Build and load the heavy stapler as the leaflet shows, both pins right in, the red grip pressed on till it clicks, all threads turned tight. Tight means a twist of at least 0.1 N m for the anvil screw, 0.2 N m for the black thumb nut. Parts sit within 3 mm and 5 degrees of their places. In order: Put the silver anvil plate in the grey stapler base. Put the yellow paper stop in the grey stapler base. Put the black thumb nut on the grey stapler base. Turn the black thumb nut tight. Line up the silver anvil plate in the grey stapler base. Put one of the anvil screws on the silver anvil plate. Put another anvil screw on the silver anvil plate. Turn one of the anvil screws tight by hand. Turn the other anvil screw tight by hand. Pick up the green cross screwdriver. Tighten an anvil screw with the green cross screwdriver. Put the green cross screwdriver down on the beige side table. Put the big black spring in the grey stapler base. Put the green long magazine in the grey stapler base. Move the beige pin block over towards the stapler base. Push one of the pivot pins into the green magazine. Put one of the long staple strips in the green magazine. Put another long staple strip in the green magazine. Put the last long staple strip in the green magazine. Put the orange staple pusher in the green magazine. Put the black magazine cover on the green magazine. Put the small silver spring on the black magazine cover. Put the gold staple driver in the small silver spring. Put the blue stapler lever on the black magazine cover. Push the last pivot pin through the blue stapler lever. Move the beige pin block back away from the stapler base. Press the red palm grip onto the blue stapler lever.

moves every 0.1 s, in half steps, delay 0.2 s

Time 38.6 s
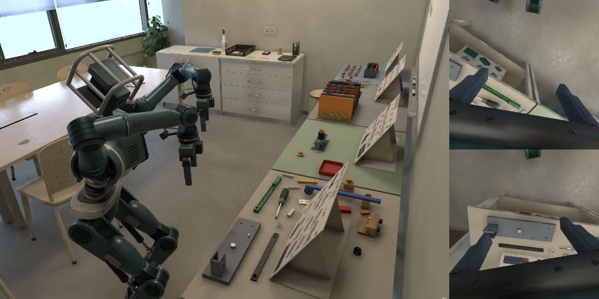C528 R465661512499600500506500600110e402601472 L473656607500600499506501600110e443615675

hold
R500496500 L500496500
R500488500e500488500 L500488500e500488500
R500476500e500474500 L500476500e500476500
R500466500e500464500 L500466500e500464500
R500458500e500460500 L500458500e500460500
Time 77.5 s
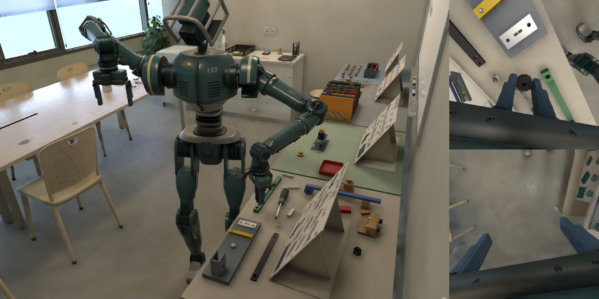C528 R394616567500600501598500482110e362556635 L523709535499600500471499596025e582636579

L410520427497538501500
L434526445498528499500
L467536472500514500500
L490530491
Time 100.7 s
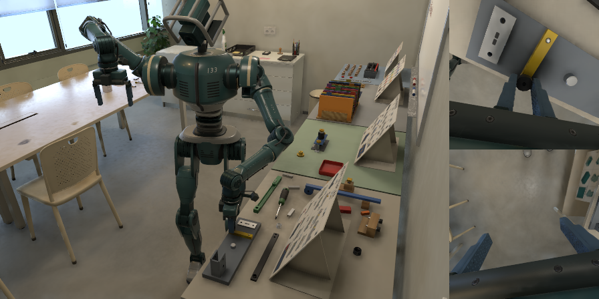C528 R394616567500600501598500482110e362556635 L498724515498600500479500402023e549657570

L500500500500610500500
L500500500497612501500
L500500500497612501500
L500500500500610500500
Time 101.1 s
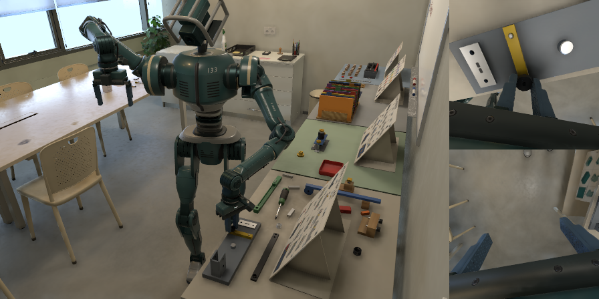C528 R394616567500600501598500482110e362556635 L498724516498600501421499439023e550654568

L498500499499610502500
L498500499499612502500
L500500500499612502500
L500500500499610502500
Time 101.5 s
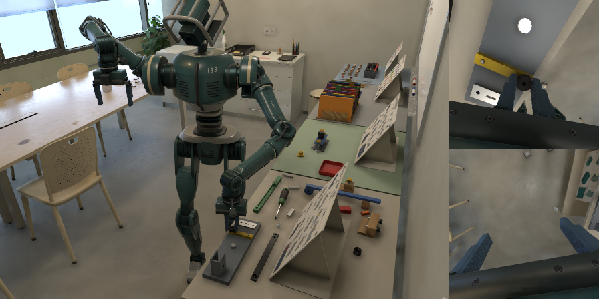C528 R394616567500600501598500482110e362556634 L498724515499600501404498529023e551650566

L498500499499610502500
L498500499499612502500
L498500499499612502500
L500500500499612502500
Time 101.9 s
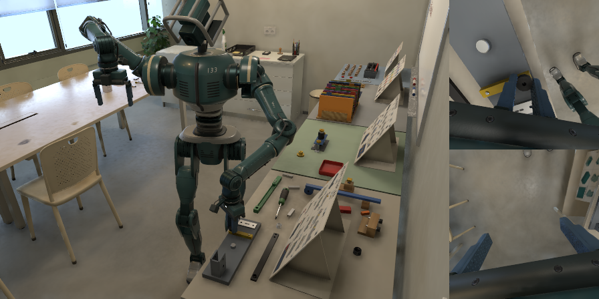C528 R394616567500600501598500482110e362556635 L498724515499600501458499591023e551647564

L500500500499612502500
L500500500499610502500
L500500500499610502500
L500500500499612502500
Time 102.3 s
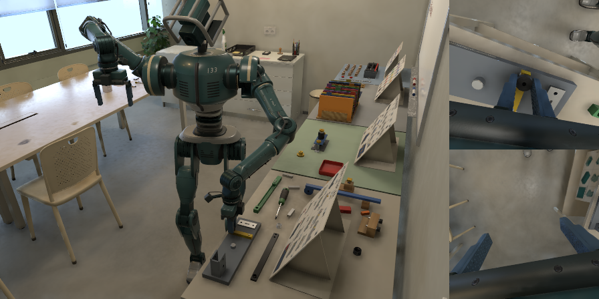C528 R394616567500600501598500482110e362556635 L498724515499600500541500591023e552645563

L500500500499612502500
L500500500497612501500
L500500500497612501500
L500500500499610502500
